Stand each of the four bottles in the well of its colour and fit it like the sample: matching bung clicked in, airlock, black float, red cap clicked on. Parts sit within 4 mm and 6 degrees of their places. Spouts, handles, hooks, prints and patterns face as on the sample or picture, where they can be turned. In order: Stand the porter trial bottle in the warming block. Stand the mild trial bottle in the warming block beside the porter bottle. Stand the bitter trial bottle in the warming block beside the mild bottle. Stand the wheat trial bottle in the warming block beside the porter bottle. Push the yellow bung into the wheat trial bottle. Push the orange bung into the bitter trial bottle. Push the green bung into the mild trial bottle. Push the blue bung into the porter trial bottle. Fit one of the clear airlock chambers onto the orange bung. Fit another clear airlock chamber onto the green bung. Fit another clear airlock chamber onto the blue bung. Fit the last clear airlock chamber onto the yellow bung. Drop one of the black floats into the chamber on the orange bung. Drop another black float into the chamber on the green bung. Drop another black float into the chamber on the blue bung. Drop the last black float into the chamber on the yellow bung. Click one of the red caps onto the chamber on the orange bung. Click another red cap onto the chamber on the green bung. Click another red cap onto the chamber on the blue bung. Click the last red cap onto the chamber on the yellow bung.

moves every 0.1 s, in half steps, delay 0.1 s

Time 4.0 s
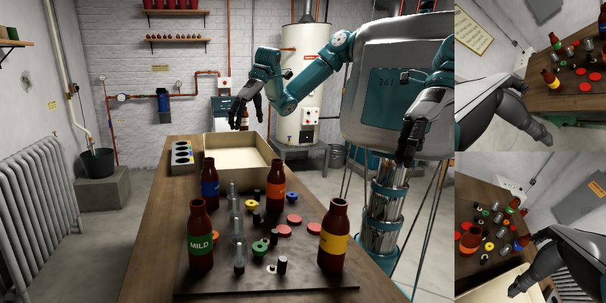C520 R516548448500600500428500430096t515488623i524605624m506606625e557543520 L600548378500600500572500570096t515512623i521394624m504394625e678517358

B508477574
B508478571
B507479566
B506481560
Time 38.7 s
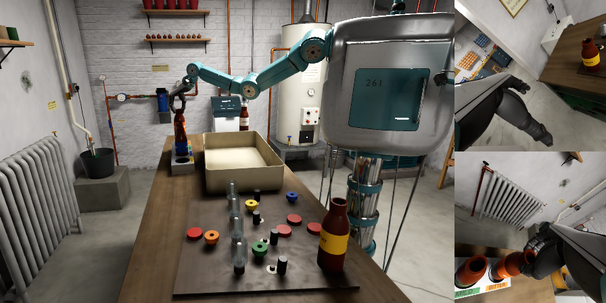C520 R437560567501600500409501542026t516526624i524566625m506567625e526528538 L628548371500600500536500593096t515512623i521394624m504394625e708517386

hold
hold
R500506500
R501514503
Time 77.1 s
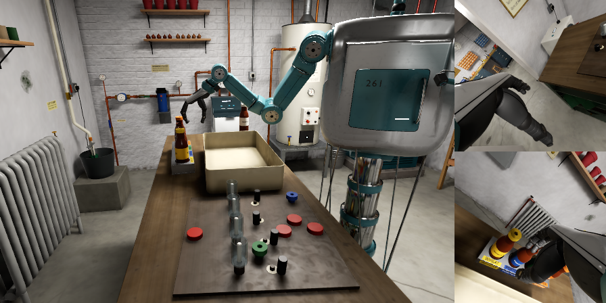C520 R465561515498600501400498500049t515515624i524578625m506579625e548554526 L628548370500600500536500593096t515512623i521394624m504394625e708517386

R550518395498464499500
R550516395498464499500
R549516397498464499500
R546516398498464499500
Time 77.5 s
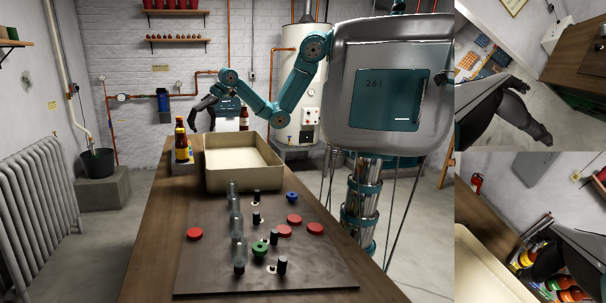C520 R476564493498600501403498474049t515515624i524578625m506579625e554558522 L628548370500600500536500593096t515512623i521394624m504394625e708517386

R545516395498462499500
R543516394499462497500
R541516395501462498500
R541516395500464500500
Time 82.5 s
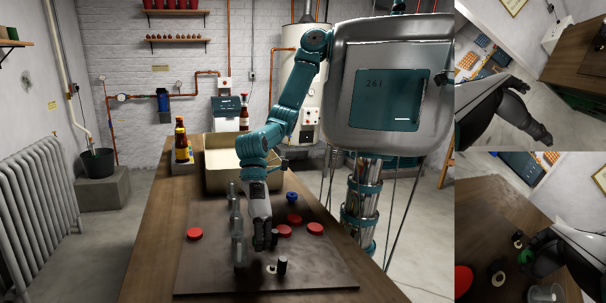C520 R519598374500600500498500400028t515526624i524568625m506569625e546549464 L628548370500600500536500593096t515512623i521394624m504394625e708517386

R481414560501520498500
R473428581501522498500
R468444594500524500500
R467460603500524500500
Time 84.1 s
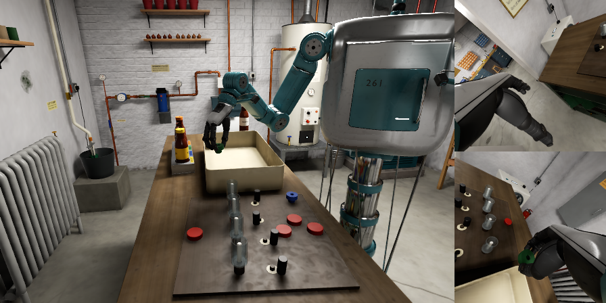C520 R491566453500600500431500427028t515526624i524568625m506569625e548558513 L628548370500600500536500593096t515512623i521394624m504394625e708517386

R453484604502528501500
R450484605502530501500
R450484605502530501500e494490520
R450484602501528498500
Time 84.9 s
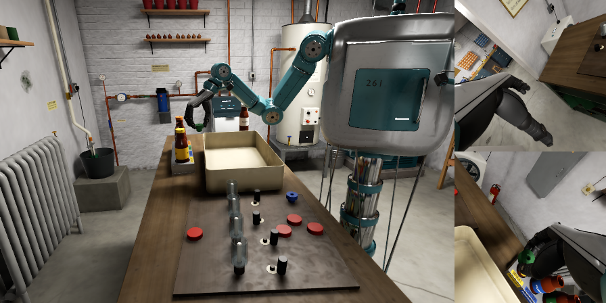C520 R469559497501600499408500462028t515526624i524568625m506569625e546553525 L628548370500600500536500593096t515512623i521394624m504394625e708517386

R444484599502526501500
R444484599502524501500
R443484599502524501500
R442488600502524501500
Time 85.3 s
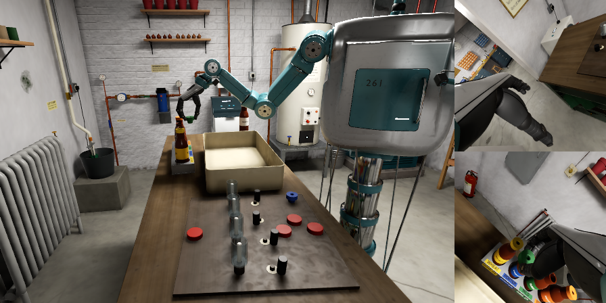C520 R457556518501600500402501479028t515526624i524568625m506569625e539547529 L628548370500600500536500593096t515512623i521394624m504394625e708517386

R443492599502522501500
R444500595502520501500
R451512587502516501500
R469528558502510501500
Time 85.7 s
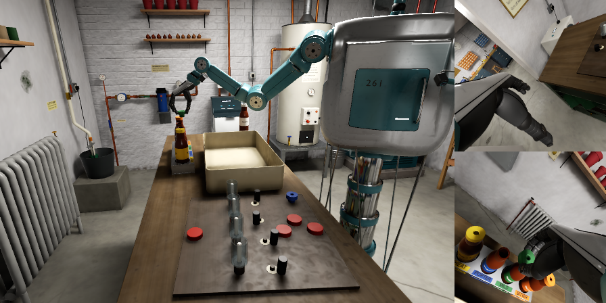C520 R445554538501600499400501495028t515526624i524568625m506569625e532539533 L628548370500600500536500593096t515512623i521394624m504394625e708517386

R486536526
R496528507
R500514500
hold
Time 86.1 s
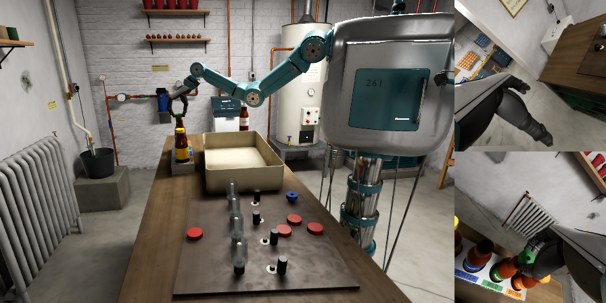C520 R441560546501600500400501500028t515526624i524568625m506569625e530536534 L628548370500600500536500593096t515512623i521394624m504394625e708517386

hold
hold
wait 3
R500510500496500503500t504535485i498483494m499482493
R501518498t504538484i497481494m499480493
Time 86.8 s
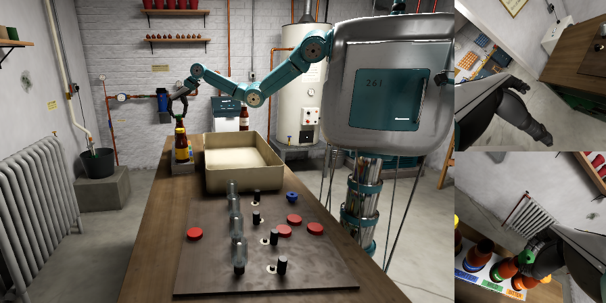C520 R441561546500600500400500500028t515526624i524568625m506569625e530537534 L628548370500600500536500593096t515512623i521394624m504394625e708517386

R501520498t504539483i497480494m500480492
R500516500499500502500
R500516500
R500518500
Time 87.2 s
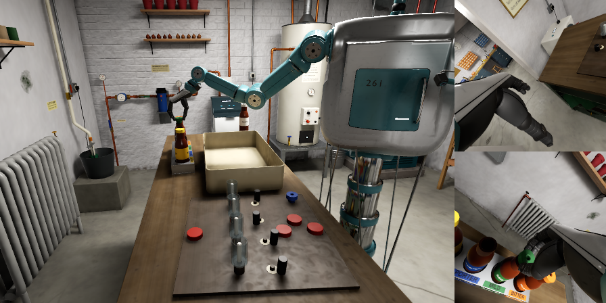C520 R441564546499600498400499500027t515526624i524568625m507569625e531538533 L628548370500600500536500593096t515512623i521394624m504394625e708517386

R500520500
R500520500
R500520500
R500528500
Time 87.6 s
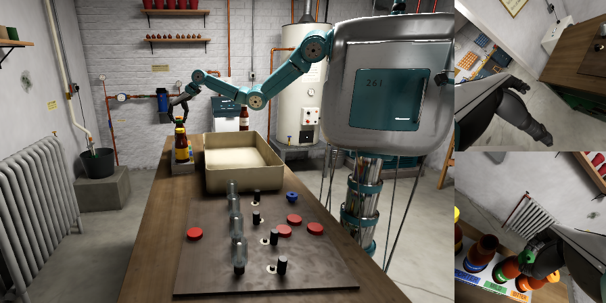C520 R441567546498600498400498500027t515526624i524567625m507569625e532539533 L628548370500600500536500593096t515512623i521394624m504394625e708517386

R502536501
R502542501
hold
hold
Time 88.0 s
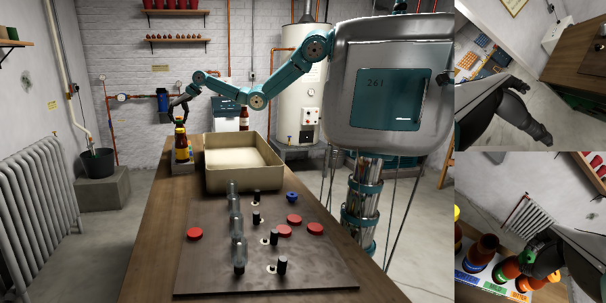C520 R441568546496600499400496500027t515526624i524567625m507569625e532540532 L629548370500600500536500593096t515512623i521394624m504394625e708517386

hold
R502518501t502522494i499491498m499490497
R502502501t500501500i500500501m500500501
R500498500t500499500i500501500m500501500
R500498500t500499500i500501500
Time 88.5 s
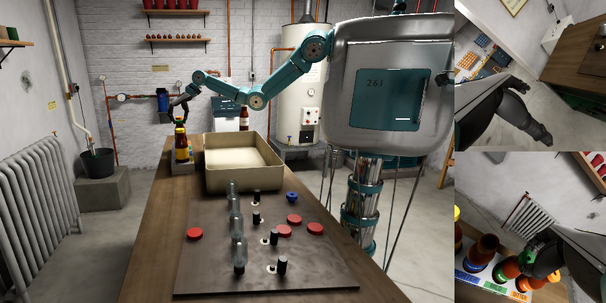C520 R441567546498600498400498500029t515525624i524568625m507569625e532540533 L628549370500600500536500593096t515512623i521394624m504394625e708517386

R502496501t500499499i500502499m500502499
R500492500t500498500i500502500m500502500
R500474500t500491500i500509500m500509500
R503456495i500510500m500510500
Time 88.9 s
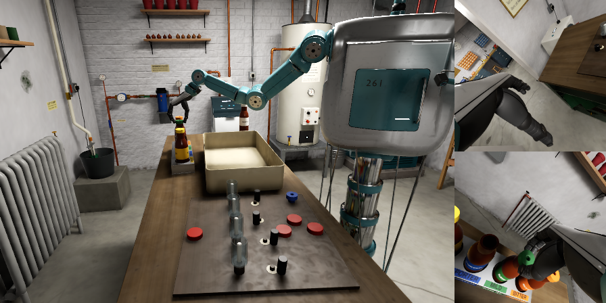C520 R441567546499600498400499500033t515522624i524570625m507572625e532539533 L628548370500600500536500593096t515512623i521394624m504394625e708517386

R518444475500490500500i500506500m500506500
R535446453500478500500t501498500i500502500m500501500
R552472433500468500500m500498500
R561502419501464498500
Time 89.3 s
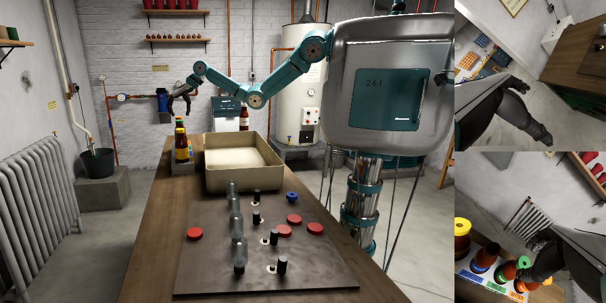C520 R444556541498600498400498492050t515514624i524579625m507580625e532539534 L628548370500600500536500593096t515512623i521394624m504394625e708517386

R563518416501462498500
R562520418498460499500
R560520421498460499500
R558520422498462499500
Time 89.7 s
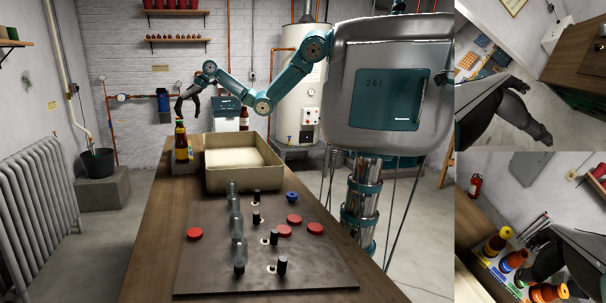C520 R457558525499600499406498466049t515514624i524579625m507579625e541546532 L628548370500600500536500593096t515512623i521394624m504394625e708517386

R556520426498462499500
R555518427501462498500
R555518432501462498500
R557518433498462499500
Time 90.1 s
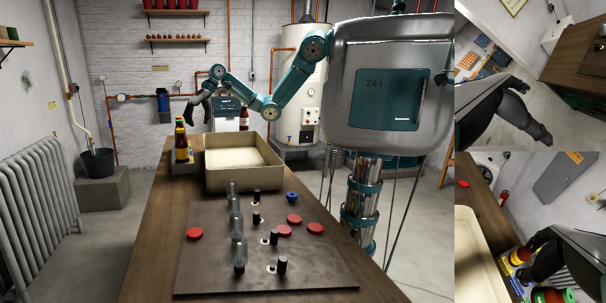C520 R469561509499600499419499442049t515514624i524579625m507579625e548551531 L628548370500600500536500593096t515512623i521394624m504394625e708517386

R556518435498462499500
R555516436500462500500
R555516439500462500500
R555516439498462499500
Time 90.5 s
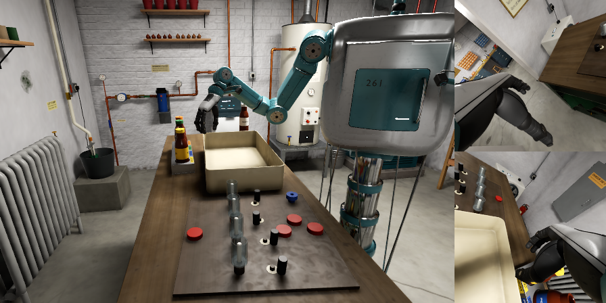C520 R481565495499600499437499422049t515514624i524579625m507579625e553554529 L628548370500600500536500593096t515512623i521394624m504394625e708517386

R557516440498462499500e516510488
R556516442501462498500e514510487
R558516443501462498500
R558514443500462500500
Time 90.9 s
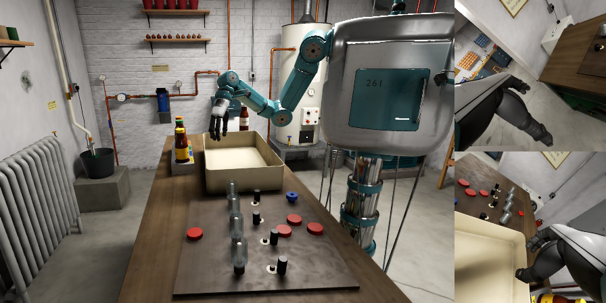C520 R493568483500600499461499408049t515514624i524579625m507578625e557557528 L628548370500600500536500593096t515512623i521394624m504394625e708517386

R560516444498462499500
R562516445500462500500
R562516445500462500500
R564516444500464500500e501500503
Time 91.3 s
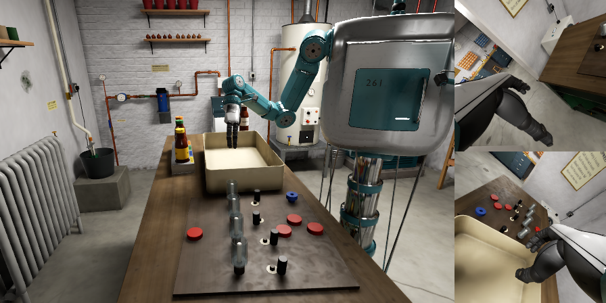C520 R506572471500600499488499401049t515514624i524579625m507578625e559558527 L628548370500600500536500593096t515512623i521394624m504394625e708517386

R566516445498464499500e494494511
R568516446498462499500e494498503
R571516445500462500500e496504486
R572518441500462500500
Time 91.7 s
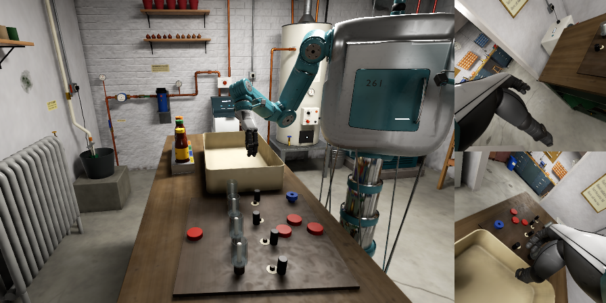C520 R520575460500600500516500401049t515514624i524579625m507578625e559557527 L628548371500600500536500593096t515512623i521394624m504394625e708517386

R574518438500462500500
R576518439500462500500
R580522436499464497500e497512460
R579530438499464497500e503514456
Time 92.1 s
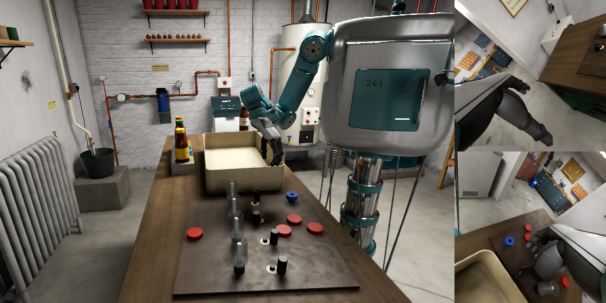C520 R536579447499600500542501409049t515514624i524579625m507578625e557559522 L628548370500600500536500593096t515512623i521394624m504394625e708517386

R567546447500468500500
R550562461500472500500
R527562478498484499500
R508550493498494499500
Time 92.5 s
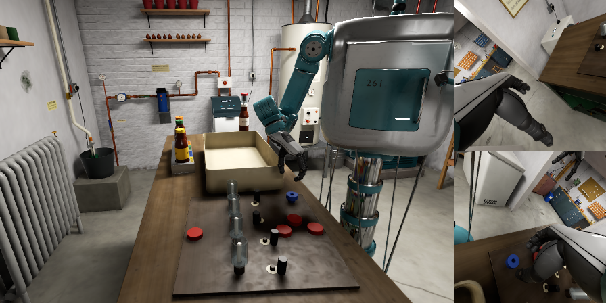C520 R550588436500600501562501422049t515514624i524579625m507578625e558561515 L628548370500600500536500593096t515512623i521394624m504394625e708517386

R502530501
R500512500
hold
hold
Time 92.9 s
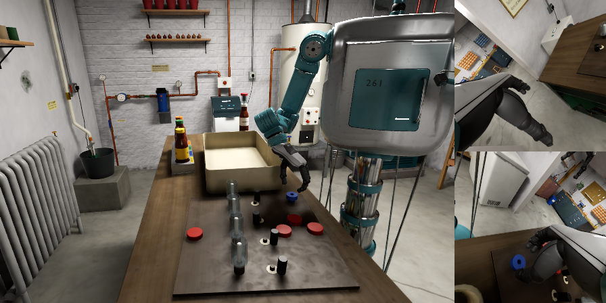C520 R552596435500600500564500424049t515514624i524579625m507578625e560562515 L628548371500600500536500593096t515512623i521394624m504394625e708517386

hold
R500518500i500499500m500499500
R500536500t500507500i500497500m500497500
R502542501t500502500i500498500m500498500e515504501
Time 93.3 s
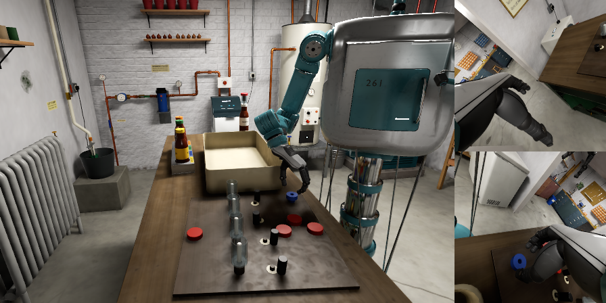C520 R552598435500600500564500423048t515515624i524578625m507578625e560562515 L628548370500600500536500593096t515512623i521394624m504394625e708517386

R500536500t500505500i500498500m500498500e514504499
R500522500t501514498i499492499m499493499
Rt500503500i500498500m500499500
Rt499497500
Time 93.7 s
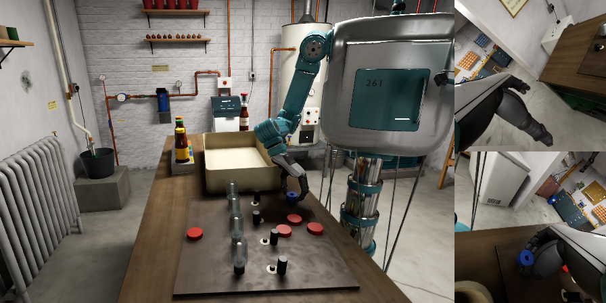C520 R552604435500600500564500423033t516525624i524572625m506573625e562562515 L628548370500600500536500593096t515512623i521394624m504394625e708517386

Rt499500500i500499500m500499500
Rt501513497i499493499m500493499
Rt502524494i499489498m499489497
Rt500498500i500501500m500501500
